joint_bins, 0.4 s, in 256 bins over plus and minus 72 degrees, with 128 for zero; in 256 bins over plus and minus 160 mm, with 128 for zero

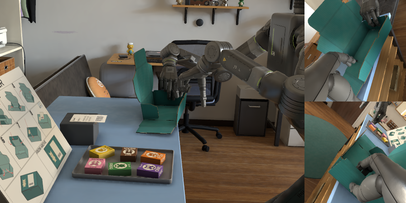R joints 42 26 -30 86 80 -88 -56, 472 -116 906, 0 14 -99, 1 99 13, 3, tips 14 39 122, 23 59 125, 3 56 123, -10 43 57, -21 42 52. L joints 43 59 -39 123 70 -66 7, 411 180 983, 5 -6 -100, -70 71 -8, 96, tips 15 12 123, 23 -106 124, 7 -106 125, -10 -40 67, -21 -39 60. Torso joints 324. Base. Camera 517 1486 1341, 2 -96 -27, -100 -3 3

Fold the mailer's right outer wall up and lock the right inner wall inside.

128 128 128 128 128 128 128 0 128 128 128 128 127 127 128 127 127 128 128 128 128 128 127 128 128 128 128 128 128 128 255 128 128 128 128 128 128 128 128 128 128 128 128 128 128 128 128 128 128 128
